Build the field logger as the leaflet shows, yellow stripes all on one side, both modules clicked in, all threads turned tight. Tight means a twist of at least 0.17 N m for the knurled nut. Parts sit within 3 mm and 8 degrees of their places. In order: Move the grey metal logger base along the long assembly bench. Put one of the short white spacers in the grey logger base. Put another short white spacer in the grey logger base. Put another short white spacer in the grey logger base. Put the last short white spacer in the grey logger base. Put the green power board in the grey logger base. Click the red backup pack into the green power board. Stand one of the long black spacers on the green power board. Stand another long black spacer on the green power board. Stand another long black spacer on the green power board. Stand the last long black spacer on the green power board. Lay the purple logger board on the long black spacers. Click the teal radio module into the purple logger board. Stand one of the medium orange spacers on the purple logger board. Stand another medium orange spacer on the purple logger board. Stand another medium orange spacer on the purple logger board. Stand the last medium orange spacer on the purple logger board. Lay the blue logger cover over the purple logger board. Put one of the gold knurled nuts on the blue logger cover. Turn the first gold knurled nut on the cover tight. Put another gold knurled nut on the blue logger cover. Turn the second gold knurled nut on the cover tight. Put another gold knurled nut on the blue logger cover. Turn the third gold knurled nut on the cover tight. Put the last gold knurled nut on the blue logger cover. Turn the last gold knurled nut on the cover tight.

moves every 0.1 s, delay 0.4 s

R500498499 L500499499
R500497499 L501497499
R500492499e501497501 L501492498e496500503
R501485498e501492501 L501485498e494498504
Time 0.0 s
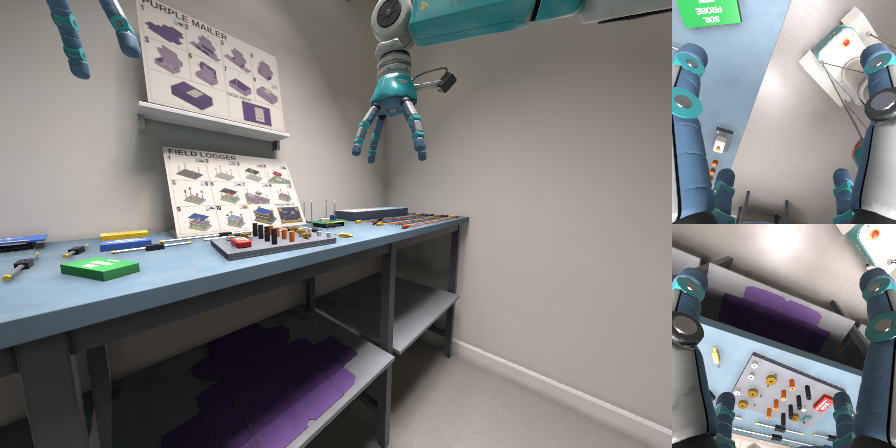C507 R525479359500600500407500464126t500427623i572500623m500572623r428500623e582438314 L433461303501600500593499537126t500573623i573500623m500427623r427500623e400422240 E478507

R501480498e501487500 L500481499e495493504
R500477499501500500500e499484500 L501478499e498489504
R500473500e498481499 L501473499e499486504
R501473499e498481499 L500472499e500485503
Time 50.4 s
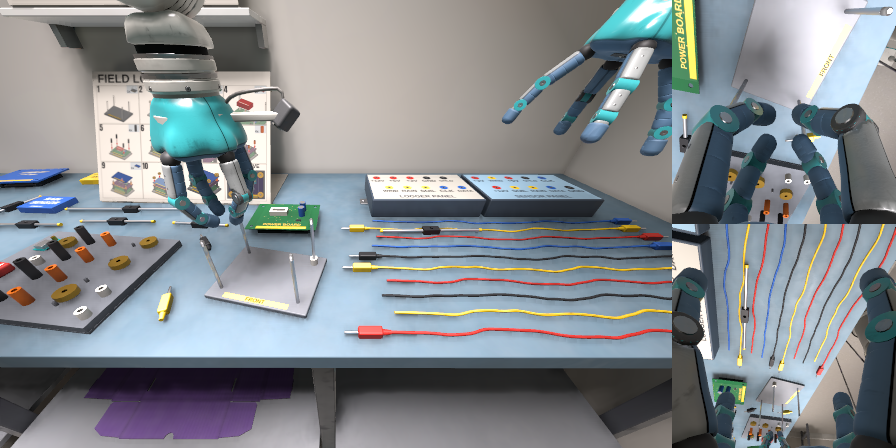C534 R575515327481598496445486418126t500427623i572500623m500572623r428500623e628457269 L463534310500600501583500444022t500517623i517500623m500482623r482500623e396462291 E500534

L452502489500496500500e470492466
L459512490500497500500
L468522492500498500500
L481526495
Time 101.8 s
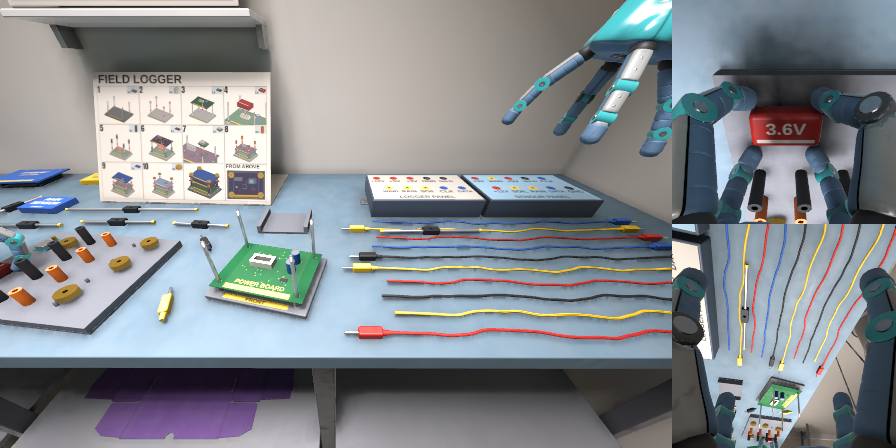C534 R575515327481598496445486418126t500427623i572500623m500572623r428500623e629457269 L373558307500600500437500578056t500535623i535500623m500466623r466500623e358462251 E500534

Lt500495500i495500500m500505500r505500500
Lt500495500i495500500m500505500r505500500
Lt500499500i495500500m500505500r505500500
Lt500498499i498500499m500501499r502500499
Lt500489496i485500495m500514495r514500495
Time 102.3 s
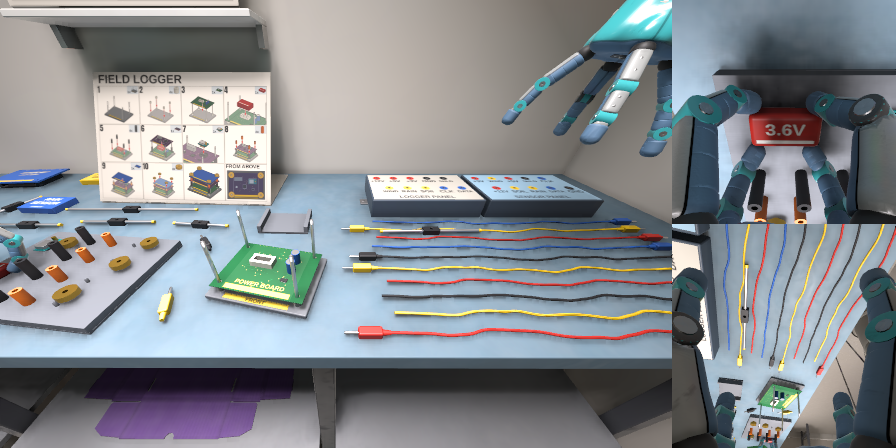C534 R575515327481598496445486418126t500427623i572500623m500572623r428500623e629457269 L373557307500600500437500578047t500530623i531500623m500470623r470500623e358462251 E500534

Lt500479491i473500487m500526487r527500487
Lt500474487i465500480m500534480r534500480
Li467500481m500533481
Lm500532482r532500481
Lt500477488
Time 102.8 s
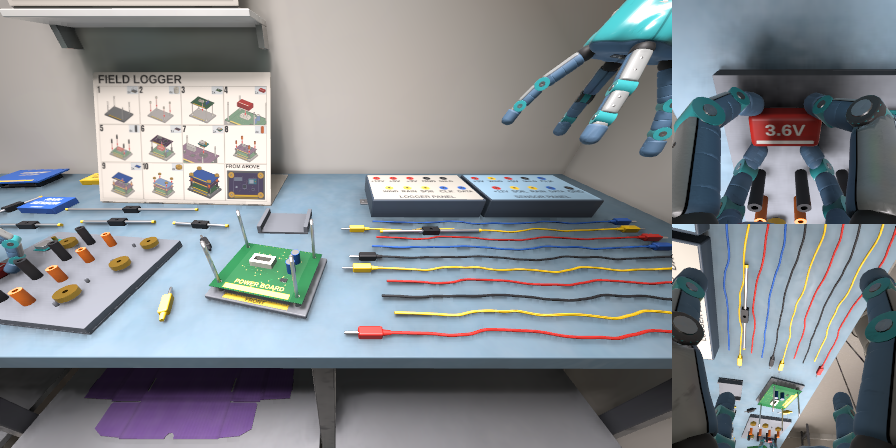C534 R575515327481598496445486418126t500427623i572500623m500572623r428500623e629457269 L373557307500600500437500578042t500528623i528500623m500473623r473500623e358462250 E500534

hold
hold
L501489500
L501478500
L500465499
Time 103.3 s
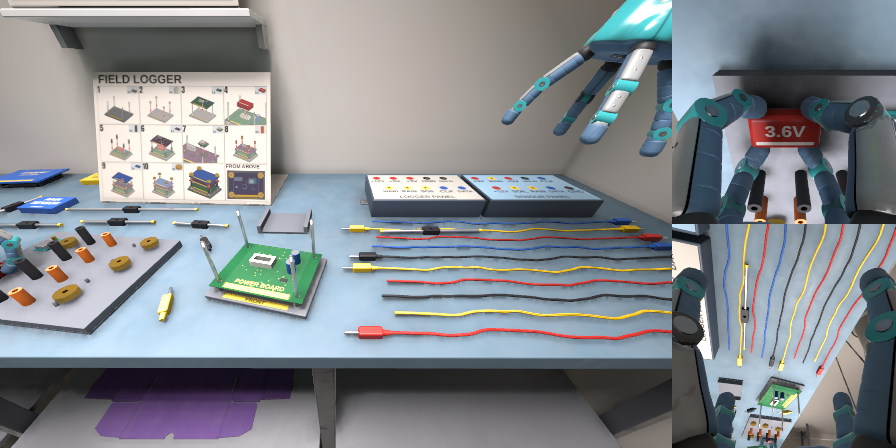C534 R575515327481598496445486418126t500427623i572500623m500572623r428500623e629457269 L373557307500600500437500578038t500526622i526500622m500475622r475500622e358462251 E500534

L501457499
L510453500500504500500
L521456501500509500500
L536470502500517500500
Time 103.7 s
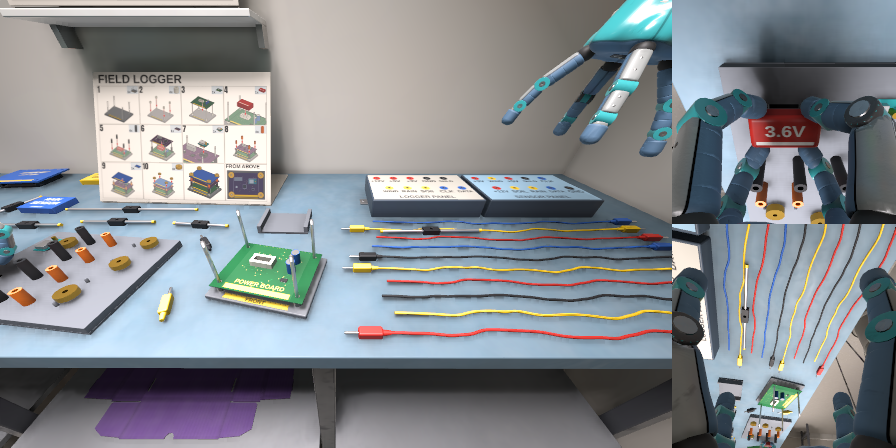C534 R575515327481598496445486418126t500427623i572500623m500572623r428500623e629457269 L374551307500600500437500578038t500526622i526500622m500475622r475500622e358460249 E500534

L548486503500525500500e507496517
L554495504500528500500e510498525
L555498504500527500500
L554499503500526500500
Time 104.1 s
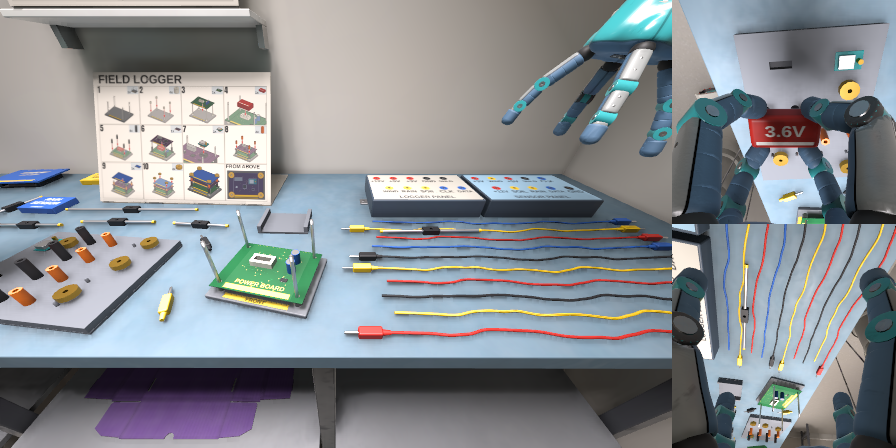C534 R575515327481598496445486418126t500427623i572500623m500572623r428500623e629457269 L380532308500600501445500584038t500526622i526500622m500475622r475500622e357453244 E500534

L554499503500527500500
L554498503500527499500
L554499503500526499500
L554499503500526500500e528505536
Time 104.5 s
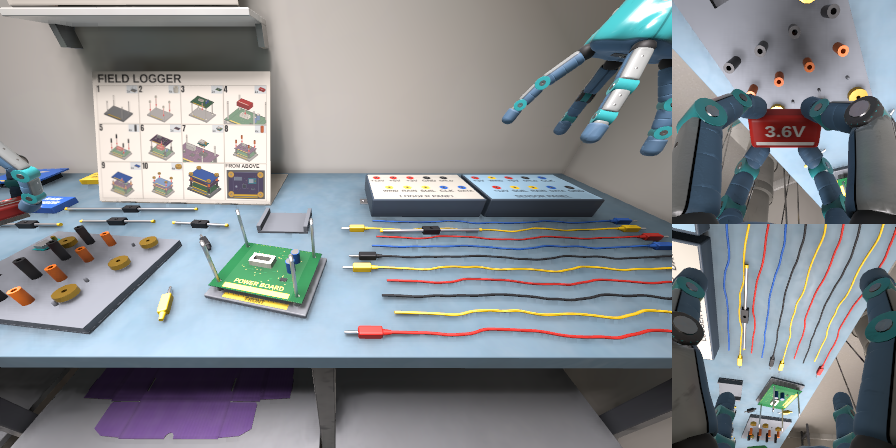C534 R575515327481598496445486418126t500427623i572500623m500572623r428500623e628457269 L404530309500600500483500599038t500526622i526500622m500475622r475500622e361452254 E500534

L554499503500526500500e533503536
L554498503500526500500
L554498503500527500500
L554499503500527499500
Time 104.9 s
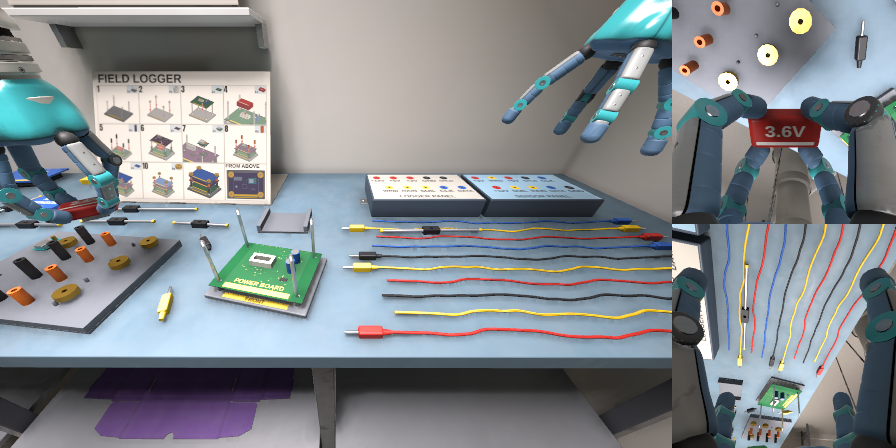C534 R575515327481598496445486418126t500427623i572500623m500572623r428500623e629457269 L428531311500600500524500597038t500526622i526500622m500475622r475500622e370455269 E500534

L553500503500526499500
L548503502500524500500
L540510502501520500500
L524522501501511499500
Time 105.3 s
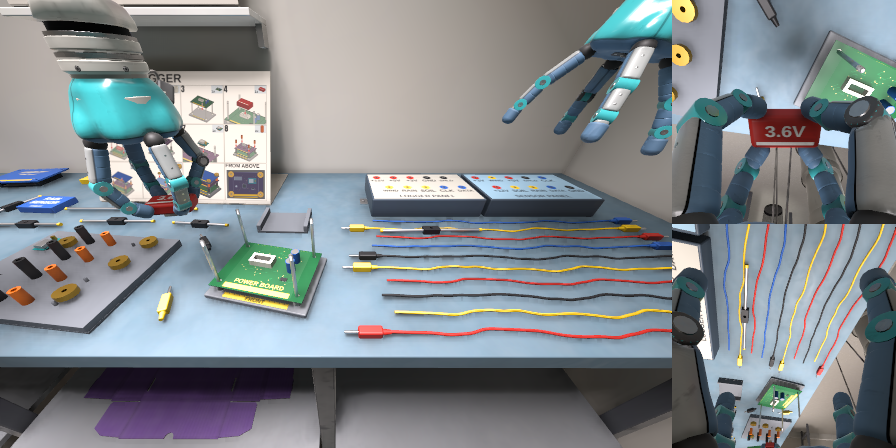C534 R575515327481598496445486418126t500427623i572500623m500572623r428500623e629457269 L452530312500600500561500579038t500526622i526500622m500475622r475500622e386457284 E500534

L508531499500504499500e511518504
L500530499e505515502
L499525499
L500514499
